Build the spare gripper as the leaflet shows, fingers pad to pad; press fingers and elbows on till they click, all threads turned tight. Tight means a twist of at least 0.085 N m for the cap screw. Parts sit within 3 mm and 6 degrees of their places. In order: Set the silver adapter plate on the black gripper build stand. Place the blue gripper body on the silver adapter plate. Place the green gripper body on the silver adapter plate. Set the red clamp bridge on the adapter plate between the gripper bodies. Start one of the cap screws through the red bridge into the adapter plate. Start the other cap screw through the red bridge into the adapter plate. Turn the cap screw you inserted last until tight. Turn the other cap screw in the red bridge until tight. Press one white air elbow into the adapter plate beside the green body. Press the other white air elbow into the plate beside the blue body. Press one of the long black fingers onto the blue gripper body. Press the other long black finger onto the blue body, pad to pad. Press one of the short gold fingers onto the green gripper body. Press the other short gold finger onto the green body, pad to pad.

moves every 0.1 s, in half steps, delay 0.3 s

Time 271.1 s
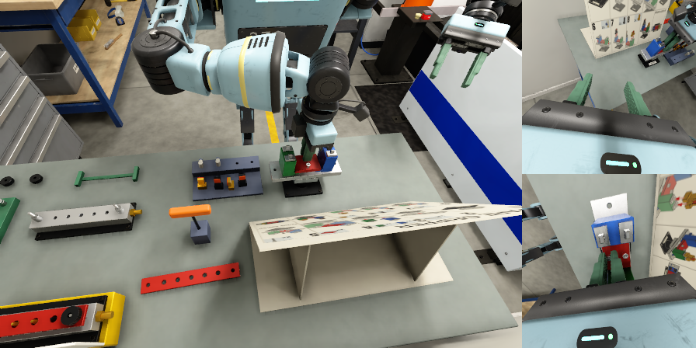C555 R534617345500600500509500400008e459570364 L613586377465565432411500546058e662554485

R497500503499620501500
R497500503499620501500
R497500503499618501500
R497500503499618501500
R497500503499620501500
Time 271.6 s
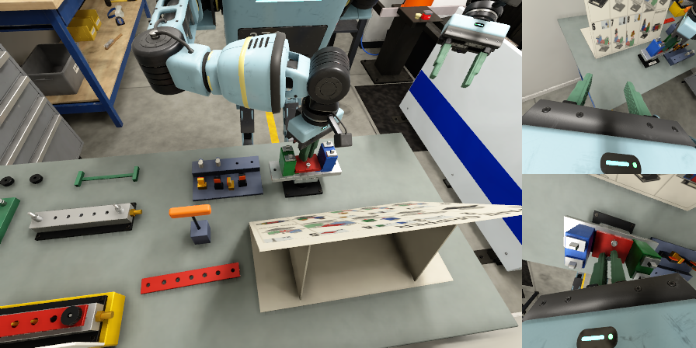C555 R534617345500600500414500448008e459570364 L613586377465565432411500546058e662554485

R499500504499620501500
R499500504497618500500
R499500504499618499500e497498500
R500500503500620500500
R500500503500604500510
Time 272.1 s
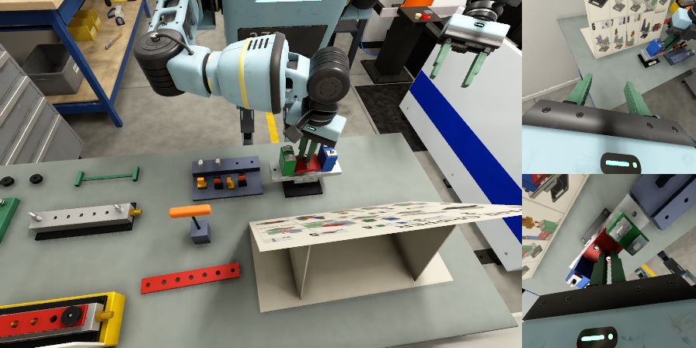C555 R534617345499600500416500554008e460571364 L613586377465565432411500546058e662554485

R500500503500522500508
R500500503500432500500
R500500500503390500500
R500500500503382500500
R500500500501382501500
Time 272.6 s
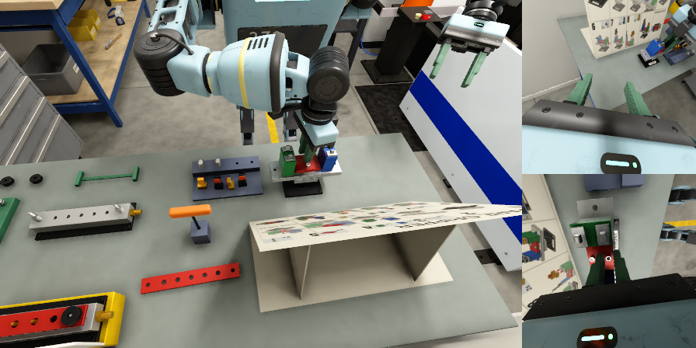C555 R534617346499600500463500593016e459571364 L613586377465565432411500546058e662554485

R500500500500382500500
R500500500501382499500
R500498500501382499500
R501498499501380501500
R501500499501380501500
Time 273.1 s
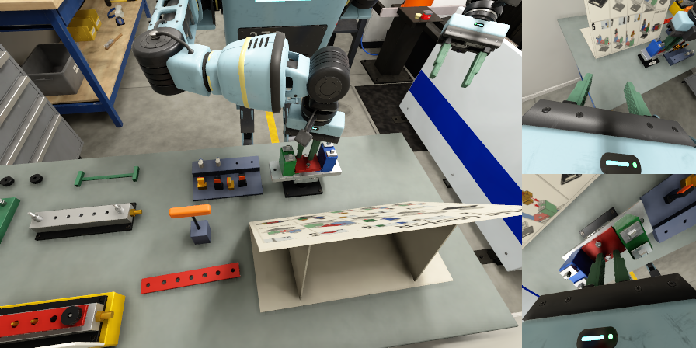C555 R534617346500600500400500510016e459570364 L613586377465565432411500546058e662554485

R500500500500382500500
R499498499501382499500
R499498499503382500500
R500500500501382501500
R501500501500382500500
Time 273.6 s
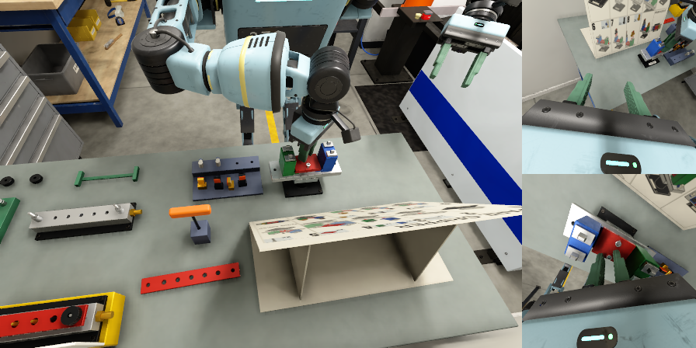C555 R534617346500600500447499415016e459569364 L613586377465565432411500546058e662554485

R501500501501382499500
R500500500503382500500
R499500499501382501500
R500500500501382501500
R500500500501382501500
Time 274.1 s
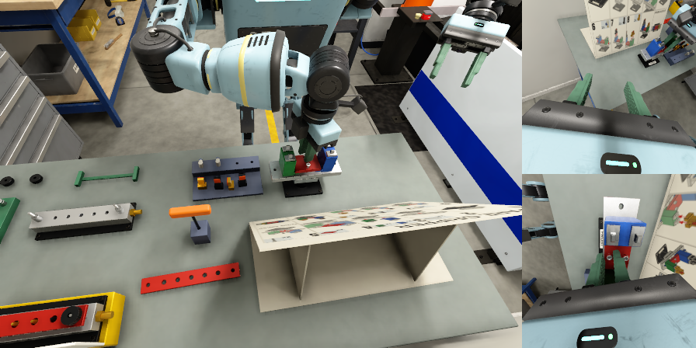C555 R534617346500600500551500414016e459569364 L613586377465565432411500546058e662554485

R500500500501380501500
R500500500501380499500
R500500500503382500500
R499500501501382501500
R500498500501382501500
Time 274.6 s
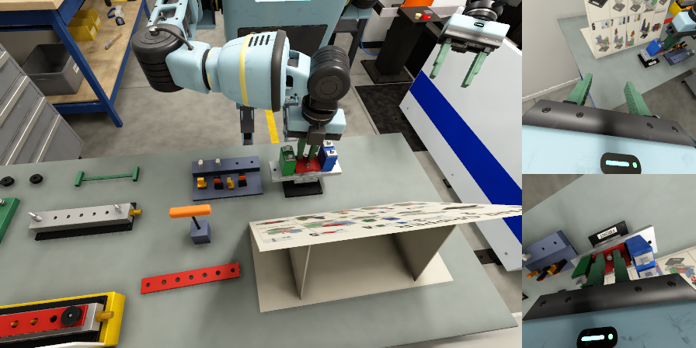C555 R534617345499600500600501507016e459568364 L613586377465565432411500546058e662554485

R500498500500398500484
R500500500500480500500
R500500500500568500500
R500502500500610500500
R500502500499618499500
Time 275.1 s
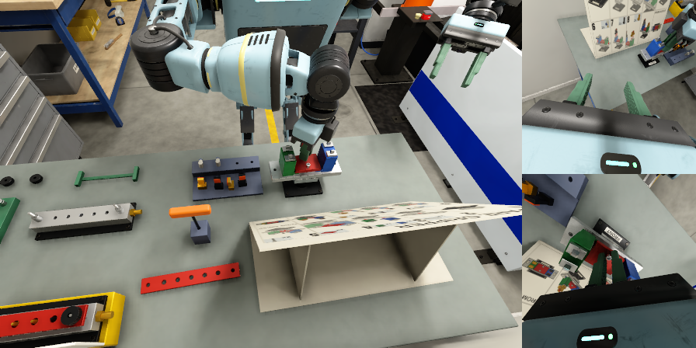C555 R534616345500600499551501586008e459568364 L613586377465565432411500546058e662554485

R500502500499618499500
R500502500499618499500
R499502499499618501500e500496500
R499502499499618501500
R497502500497618500500
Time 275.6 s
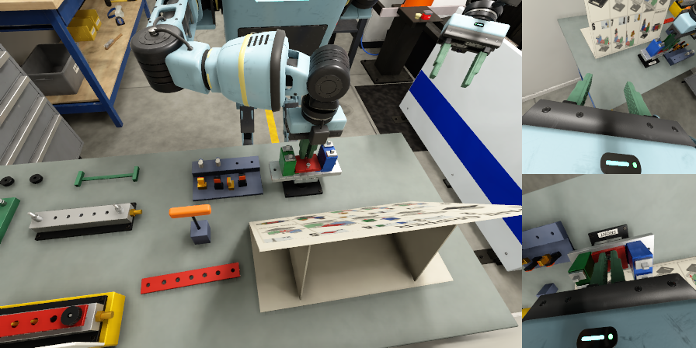C555 R534616346500600500600500503007e459569364 L613586377465565432411500546058e662554485

R497502500497618500500
R497502500499620501500
R497502500500620500500
R497502500499618501500
R496502502499618501500
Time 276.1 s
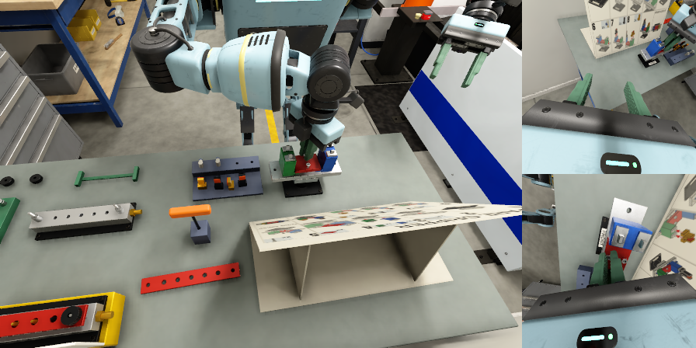C555 R534616345500600500548500412007e459569364 L613586377465565432411500546058e662554485

R496502502499618501500
R496502502499618501500
R497502503499618501500
R497502503499618501500e500496500
R497502503499618501500
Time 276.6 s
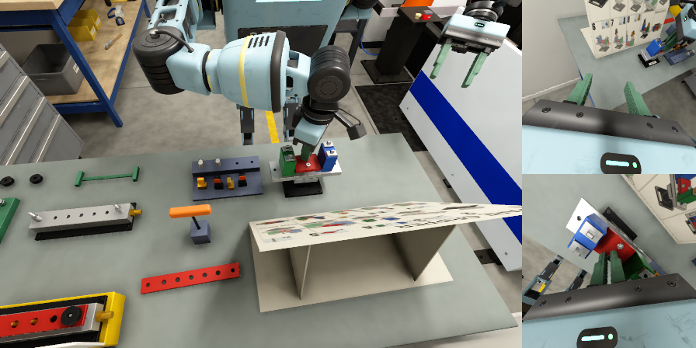C555 R534616345500600500443500418007e459569364 L613586377465565432411500546058e662554485

R497502503499618501500
R497502503499618501500
R499502504499618501500
R499502504499618501500
R499502504499618501500
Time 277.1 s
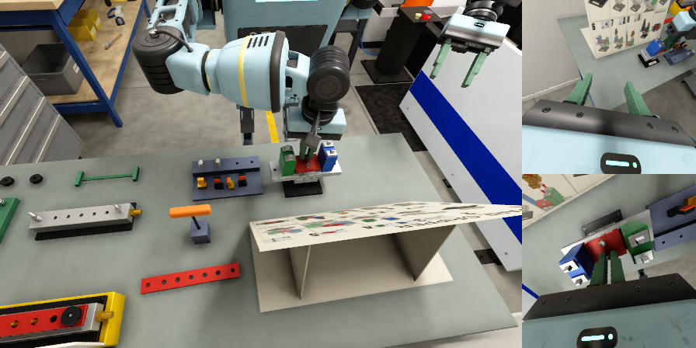C555 R534616345500600500401500513007e459569364 L613586377465565432411500546058e662554485

R500502503500618500500
R500502503500610500500
R500502503500570500500
hold
hold
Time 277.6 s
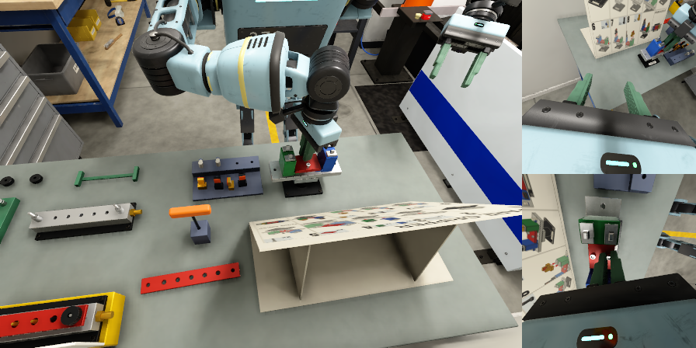C555 R534616345500600500467500594007e459570364 L613586377465565432411500546058e662554485

hold
R500502503500484500510
R500502503500462500509
R500502500500430500500
R501500499500402500500
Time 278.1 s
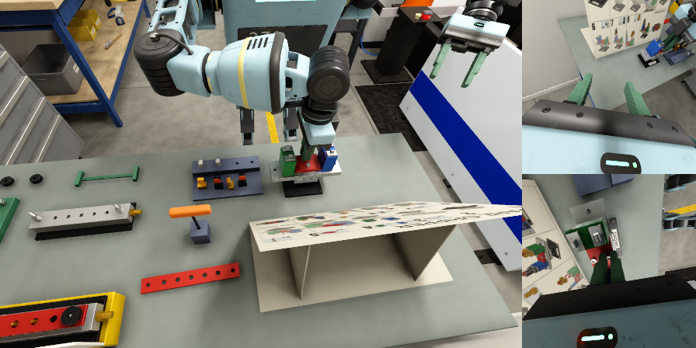C555 R534616345500600500486500599007e459571364 L613586377465565432411500546058e662554485

R500500500500388500500
R500500500501384501500
R500500500503384500500
R500500500503384500500
R500500500500384500500
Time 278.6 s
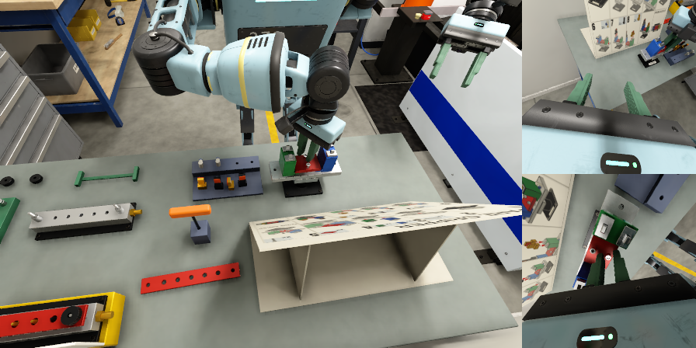C555 R534617346500600500419500559016e459570364 L613586377465565432411500546058e662554485

R500500500500384500500
R500500500501386501500
R501500499503386500500
R501498499501384499500
R500498500501384499500
